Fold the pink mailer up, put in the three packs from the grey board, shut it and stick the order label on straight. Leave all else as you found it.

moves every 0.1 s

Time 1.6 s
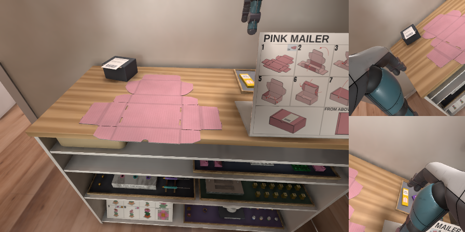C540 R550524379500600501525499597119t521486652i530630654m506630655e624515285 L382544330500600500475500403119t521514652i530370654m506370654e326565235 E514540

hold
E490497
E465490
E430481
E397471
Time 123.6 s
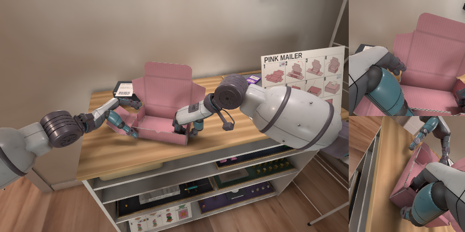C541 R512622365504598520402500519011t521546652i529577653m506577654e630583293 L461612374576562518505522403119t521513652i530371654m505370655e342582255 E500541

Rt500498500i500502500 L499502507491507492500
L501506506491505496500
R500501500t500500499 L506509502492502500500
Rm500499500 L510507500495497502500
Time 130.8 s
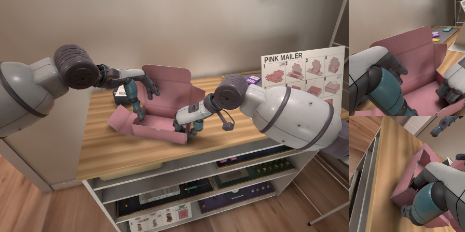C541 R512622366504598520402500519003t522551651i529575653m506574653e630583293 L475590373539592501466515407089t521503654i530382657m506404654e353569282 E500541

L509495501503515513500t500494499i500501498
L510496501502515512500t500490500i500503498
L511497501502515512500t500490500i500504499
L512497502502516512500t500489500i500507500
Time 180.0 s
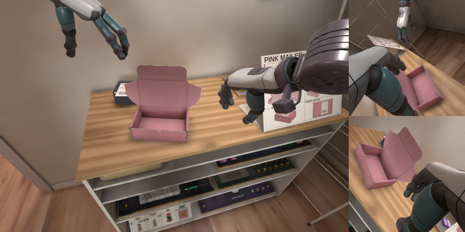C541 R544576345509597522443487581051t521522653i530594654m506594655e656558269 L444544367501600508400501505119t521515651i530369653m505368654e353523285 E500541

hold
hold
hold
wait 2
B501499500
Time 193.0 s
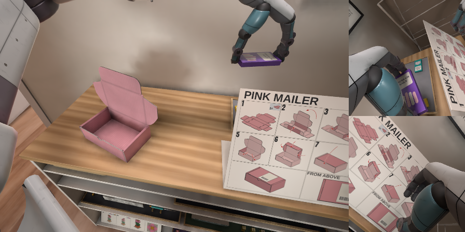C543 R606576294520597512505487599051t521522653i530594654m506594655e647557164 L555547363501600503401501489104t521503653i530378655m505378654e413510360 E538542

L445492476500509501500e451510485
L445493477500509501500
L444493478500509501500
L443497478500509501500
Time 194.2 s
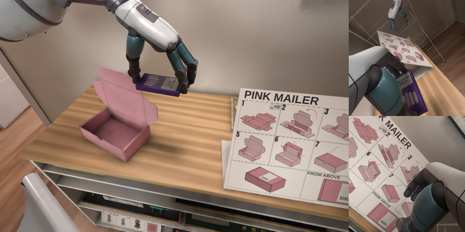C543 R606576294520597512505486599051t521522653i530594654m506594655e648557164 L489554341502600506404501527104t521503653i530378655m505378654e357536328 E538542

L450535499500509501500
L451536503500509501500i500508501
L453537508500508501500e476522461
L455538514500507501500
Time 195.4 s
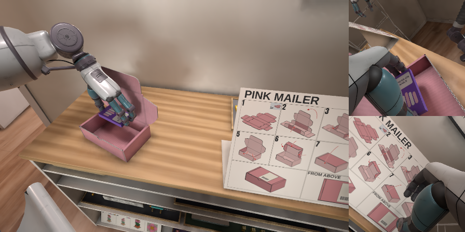C543 R605575293521597512505487599051t521522653i530594654m506594655e648557164 L445599362504600506414500550104t521503653i530378655m505378654e340549303 E538542

hold
hold
hold
hold
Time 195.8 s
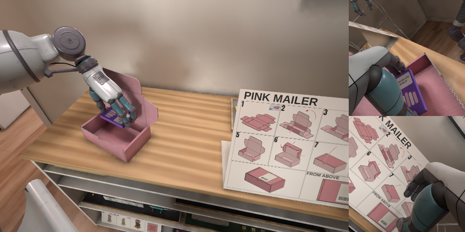C543 R606577294520597512505487599051t521522653i530594654m506594655e648558164 L446601363504600507414500550104t521503653i530378655m505378654e340551303 E538542

hold
L500499500
hold
L500499500
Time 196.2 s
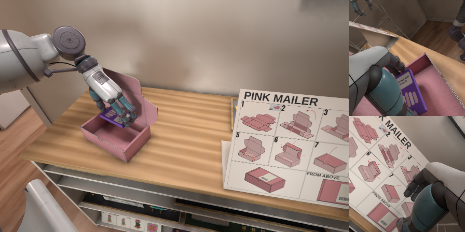C543 R606577294520597512505487599051t521522653i530594654m506594655e648558164 L446601363504600507414500550104t521503653i530378655m505378654e340551303 E538542

hold
hold
L501516503500501500500
L501532505
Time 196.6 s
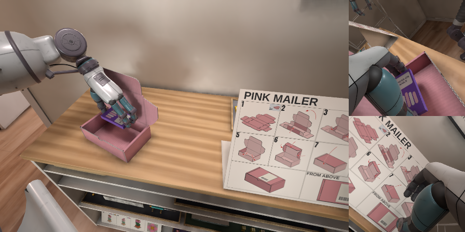C543 R606576294520597512505487599051t521522653i530594654m506594655e648558164 L446603363504600507414500551104t521503653i530378655m505378654e341551303 E538542

L501541504
L500537502
L500529500
L500522500e501501502
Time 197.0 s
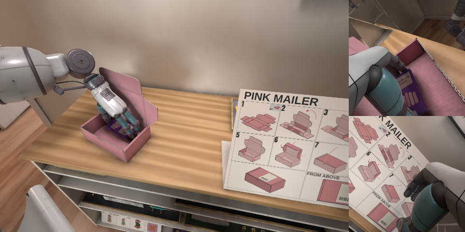C543 R606577294521597512505487599051t521522653i530594654m506594655e648558164 L446618364504600506414500551104t521503653i530378655m505378654e341549305 E538542

L500516500e501504501
L500514500t499491501i500506501m500504501e501503501
L500507500t500497500i500502500m500501500
Lt500501500i500499500m500499500
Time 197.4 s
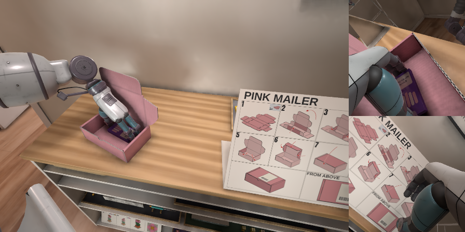C543 R606576294521597512505487599051t521522653i530594654m506594655e648558164 L446623364504600507414500551105t521504653i530378654m505378654e342550306 E538542

hold
L500501500i500499500m500499500
Lt500500501m500499500
Lt500502500i500498500m500497500
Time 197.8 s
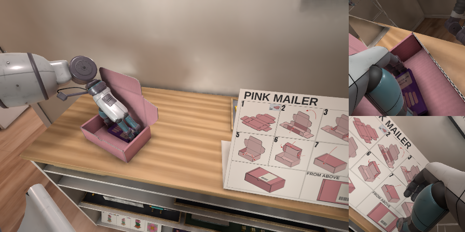C543 R606576294520597512505487599051t521522653i530594654m506594655e648558164 L446623364504600507414500551109t521505653i530376654m505376654e342550306 E538542

Lt501507499i500495499m500493500
Lt501509499i500493499m500490500
L500500500t500506499i500495499m501490499
Lt500502500i500499500
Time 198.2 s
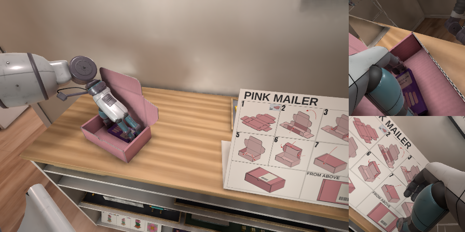C543 R606576294520597512505487599051t521522653i530594654m506594655e648558164 L446623364504600507414500551119t522514652i530369653m506366654e342550305 E538542

Li500503501m501499500
Lm500504501
Lm500506501
hold
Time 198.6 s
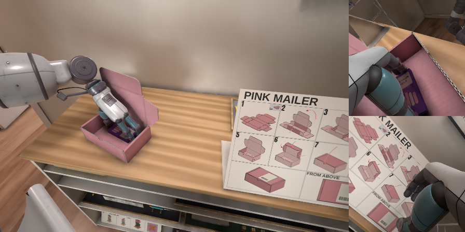C543 R606576294520597512505487599051t521522653i530594654m506594655e648558164 L446623364504600507414500551119t521513652i530373654m506368654e342550306 E538542

Li500497499
Li500498499
Lm499501500
L500488500
L500466500
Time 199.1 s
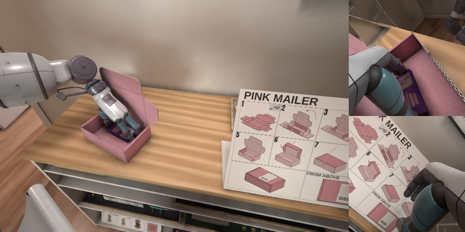C543 R606576294520597512505487599051t521522653i530594654m506594655e648558164 L446622364504600507414500551119t521513652i530376655m506371654e342550305 E538542

L502447498t500498501i500500499m500504501
L505442493t500496501m500505500e499501498
L511446485t500496501e500502500
L518452476499499500500t500496501m500501500e501503501
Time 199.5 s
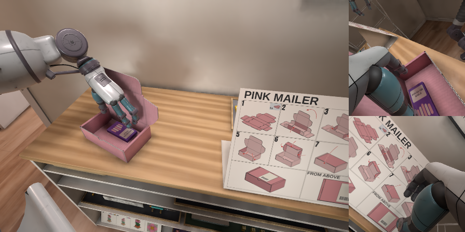C543 R606576293520597512505487599051t521522653i530594654m506594655e648557164 L448600362504600507414500551112t522510653i530380656m505375654e341549304 E538542

L523455469t500493502i500498499m500501500e502500503
L525458466499499500500t500499500i500494498e502498505
L528458468499499500500t499500500i500492498e505496511
L532458472499498500500t500498501i500494499m500502501e510493519
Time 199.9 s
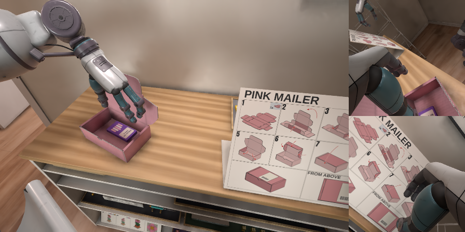C543 R605575293520597512505487599051t521522653i530594654m506594655e648557165 L457582349504600507413500549108t521507654i529380656m505376654e342548306 E538542

L537458479499498500500t500502499i500493498m500499500e517487529
L540461484498498500500i500498499m500499500
L544461490498498500500t500499501i500499500m500501500
L546463496499498500500t500493502i500503501m500503500
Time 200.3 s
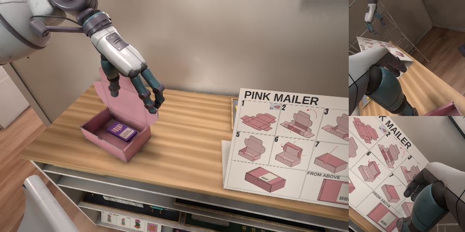C543 R606576294521597512505487599051t521522653i530594654m506594655e648557164 L473566342503600506412500547112t521507654i529374655m505376655e350542319 E538542

L549465501499497500500t500491502i500505501m500504500
L549466503499497499500m500502500
L550468505499497499500t500507498i500498499m500497500
L551471507499497499500e541470534
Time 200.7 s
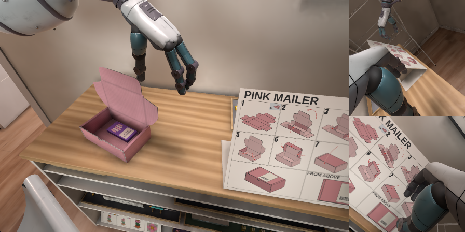C543 R606576294521597512505487599051t521522653i530594654m506594655e648557164 L492552343502600505410500543102t521501655i529379656m505378655e365532336 E538542

L554476510499497500500
L555480513500497500500i500499500
L556487515500497500500
L556492518500497499500
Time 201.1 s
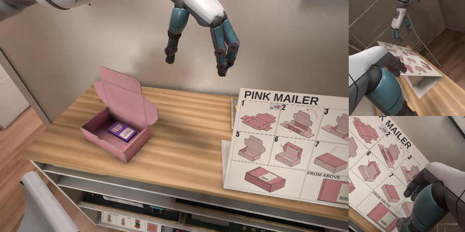C543 R606576294521597512505487599051t521522653i530594654m506594655e648557165 L511544347501600503408499540113t521509653i529375655m505376655e384520349 E538542

L556498520500497499500e548481522
L555503522500498499500e547482519
L555506523500497499500
L555509523500497499500
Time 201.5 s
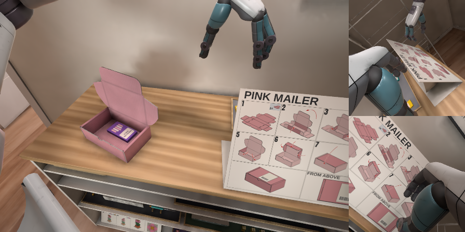C543 R606576294521597512505487599051t521522653i530594654m506594655e648557165 L536544356501600502407500536113t521509653i529375655m505376655e404513357 E538542

L555510524500497500500e551494515
L554510524e550493512
L554511523501498499500e550495510
L554514521501497499500e550500509
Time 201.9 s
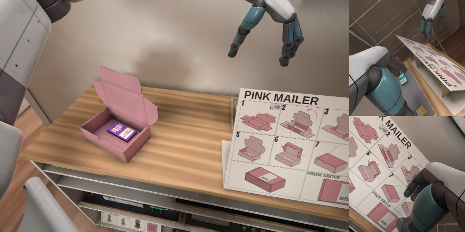C543 R606576294521597512505487599051t521522653i530594654m506594655e648557164 L558547365500600501406500534113t521509653i529375655m505376655e425510363 E538542

L554518518500497499500e550501507
L553523516500498500500
L551528513500498500500
L550533510
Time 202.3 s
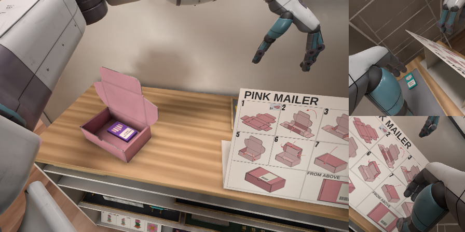C543 R606576294521597512505487599051t521522653i530594654m506594655e648557165 L580555371499600500405500530113t521509653i529375655m505376655e446512365 E538542

L548536506501498499500e543513501
L546539503e540512499
L543541500
L542543499501499499500
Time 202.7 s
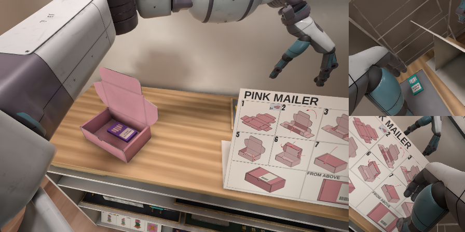C543 R606576294521597512505487599051t521522653i530594654m506594655e648557165 L598570372500600500404500529113t521509653i529375655m505376655e464517365 E538542

L542544499
L542544500e542522494
L542543499500499500500e543521491
L542543499e544521488
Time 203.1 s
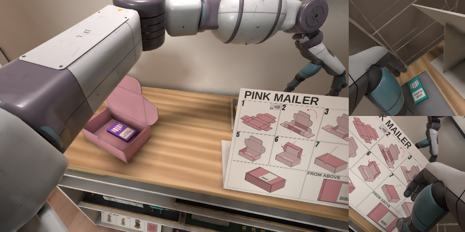C543 R606576293521597512505487599051t521522653i530594654m506594655e648557164 L615586371500600500404500528113t521509653i529375655m505376655e481526363 E538542

L543543499
L542544499501499499500
L533537500
L517520501
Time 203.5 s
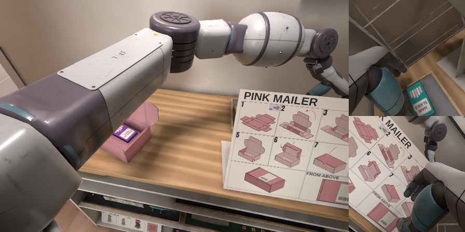C543 R606577294521597512505487599051t521522653i530594654m506594655e647558164 L632603370499600499404500527113t521509653i529375655m505376655e499537357 E538542

hold
hold
hold
hold
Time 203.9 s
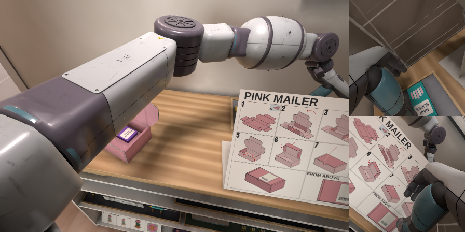C543 R606577294521597512505487599051t521522653i530594654m506594655e648558164 L633604371500600500404500526113t521509653i529375655m505376655e500538356 E538542

hold
L501502501
L500502501
hold
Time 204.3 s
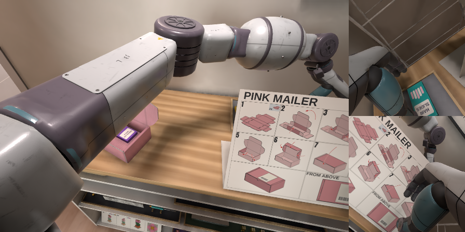C543 R606577294520597512505487599051t521522653i530594654m506594655e647558164 L633605371500600500404500526113t521509653i529375655m505376655e500539356 E538542

hold
hold
L496516500500499500500e497505503
L491531499500498500500e491509505
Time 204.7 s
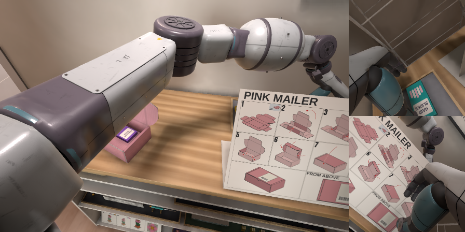C543 R606576294521597512505487599051t521522653i530594654m506594655e648558164 L633606371500600500403500526113t521509653i529375655m505376655e500539356 E538542

L491535500
L496522501
L499519500
L499518499
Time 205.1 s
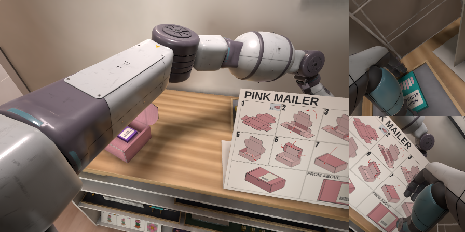C543 R606576294521597512505487599051t521522653i530594654m506594655e648557164 L630618371500600500403500525113t521509653i529375655m505376655e498543357 E538542

L497512500
L493507502
L491504503
L490505503500500501500
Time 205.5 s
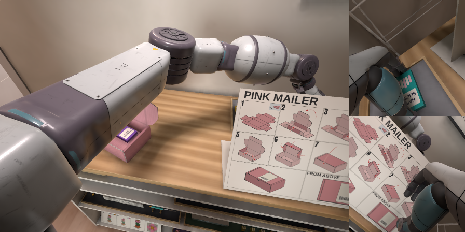C543 R606576294520597512505487599051t521522653i530594654m506594655e648558164 L628620372501600500403501525114t521509653i529375655m505374654e496545358 E538542

L490505502
L491503502
L491502503
L491501503e491496503
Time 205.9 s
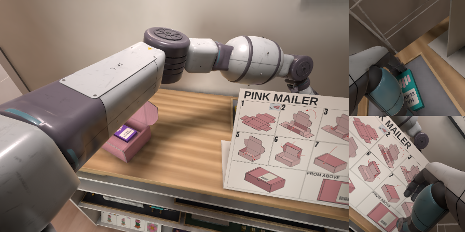C543 R606576294520597512505487599051t521522653i530594654m506594655e648558164 L624621373500600500403500525114t521509653i529375655m505373654e492546360 E538542

L494496501
L498492500
L506492499
L509497498
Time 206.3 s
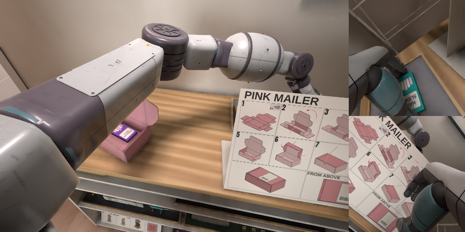C543 R606576294521597512505487599051t521522653i530594654m506594655e648557164 L624619372500600500403500525113t521509653i529375655m505375655e491544360 E538542

L508504498
L503507499
L500508500
L499507501
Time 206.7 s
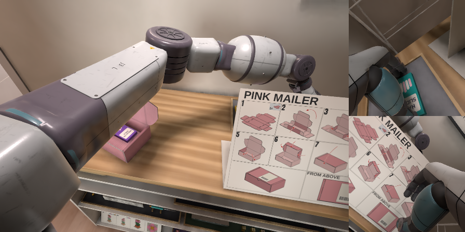C543 R606576294520597512505487599051t521522653i530594654m506594655e647557164 L626621372500600500403500525113t521509653i529375655m505375654e493545359 E538542

L500506500
hold
hold
Lm500499501
hold
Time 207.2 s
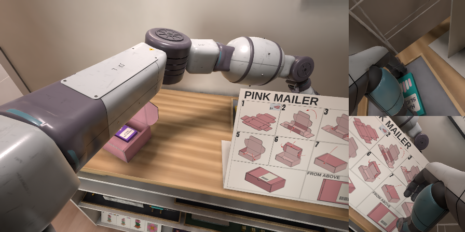C543 R606576294521597512505487599051t521522653i530594654m506594655e648558165 L626621372501600500403501525113t521509653i529375655m506375654e493546359 E538542

L499503500m500499501
L500502500
L500501500t500495500i500502500m500504500
Lt500492500i500506500m500508500
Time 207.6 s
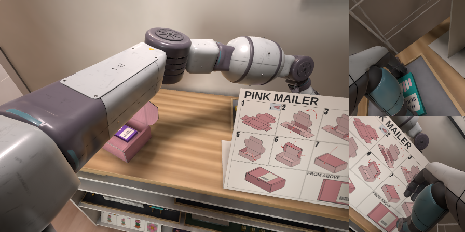C543 R606576294521597512505487599051t521522653i530594654m506594655e648557164 L626621372501600500403501525111t521508653i529376655m506375655e493546359 E538542

L500502500t500490500i500509500m500511500
Lt500495500i500510499m500512500
Lt500495500i500503499m500505500
Lt500499500i500496500m500501500
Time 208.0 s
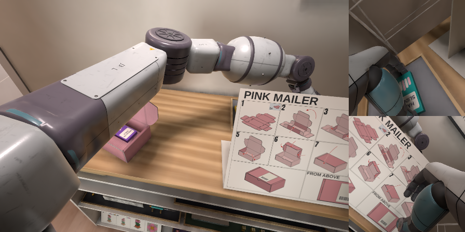C543 R606576294520597512505487599051t521522653i530594654m506594655e648557164 L626621372501600500403500525097t521501653i529384654m506383654e493546359 E538542

Lt500493501i500501501
Lt500490501i500507501m500503500
Lt500487501i500509501m500505501
hold
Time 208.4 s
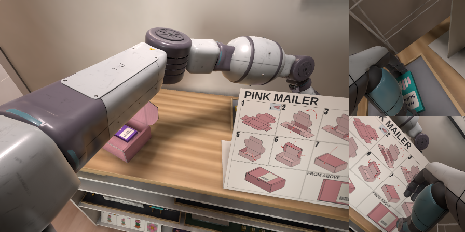C543 R606576294521597512505487599051t521522653i530594654m506594655e648557164 L626621372500600500403500525095t521499653i530383655m506382654e493546359 E538542

hold
hold
L499493500m500505500e500491500
L500477500e500484501
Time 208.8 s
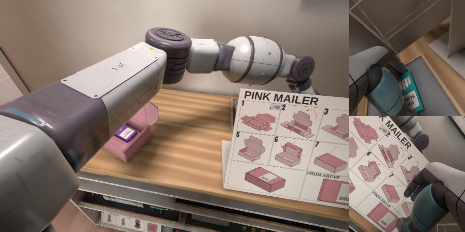C543 R606576294520597512505487599051t521522653i530594654m506594655e648558164 L626621372500600500403500525095t521498653i530383655m506382654e493545359 E538542

L500461501e497475501
L498455500
L490453500
L480455500
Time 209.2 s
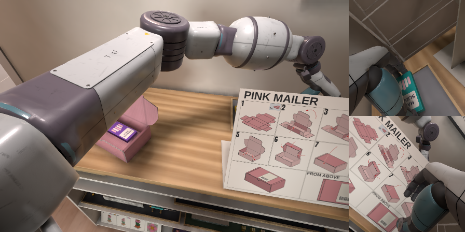C543 R606576294520597512505487599051t521522653i530594654m506594655e647558165 L624605372500600500403500525095t521498653i530384655m506382654e490536360 E538542

L470454501500501500500e467472510
L463454502e462471510
L460455501500501500500e459474509
L459456501e458476508
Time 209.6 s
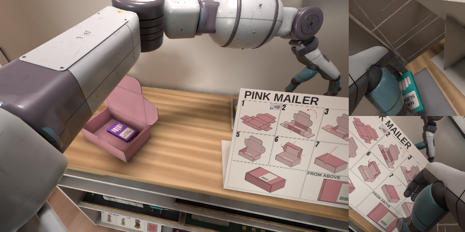C543 R606576294520597512505487599051t521522653i530594654m506594655e648557164 L613588372500600501403500526095t521498653i530384655m506382654e476525364 E538542

L459456501499501500500e459477505
L459456502499502501500
L458456501
L457458499500501501500
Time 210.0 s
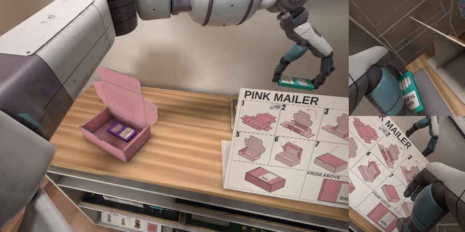C543 R606576294520597512505487599051t521522653i530594654m506594655e648557164 L595569372500600501404500527095t521498653i530384655m506382654e459516365 E538542

L455460497500501500500e456483499
L453463494500502500500e455486498
L450467491e453490497
L448473488500502501500e453494496
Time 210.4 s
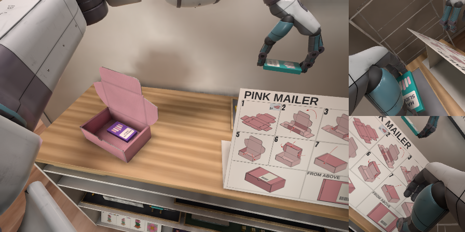C543 R606576294520597512505486599051t521522653i530594654m506594655e648557164 L579556371501600502404500529095t521498653i530384655m506382654e441511365 E538542

L447479485500503501500e450496494
L446483482500503500500e449498492
L445487479499503500500e448503491
L445490478499503500500e449505489
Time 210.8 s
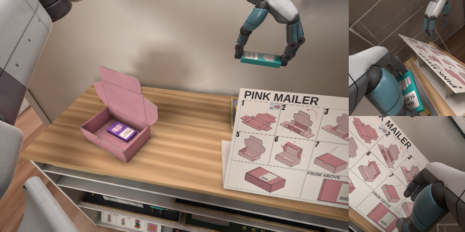C543 R606576294520597512505487599051t521522653i530594654m506594655e647557164 L558547364501600503405500532095t521498653i530384655m506382654e420510362 E538542

L445491477500503501500e450505487
L445492477500503501500e450507485
L445492477500503501500e451511484
L444495477500503500500e452515482
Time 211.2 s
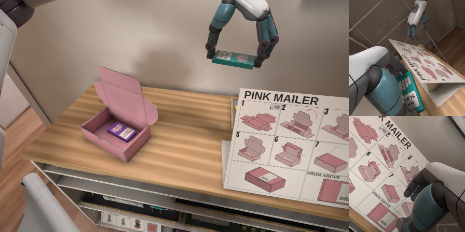C543 R606576294520597512505486599051t521522653i530594654m506594655e648557164 L533543354502600504407500536095t521498653i530384655m506382654e400513356 E538542

L444500479500503500500e450517479
L443504481500503500500e450519476
L443510483499503501500e451522474
L444515485500503501500
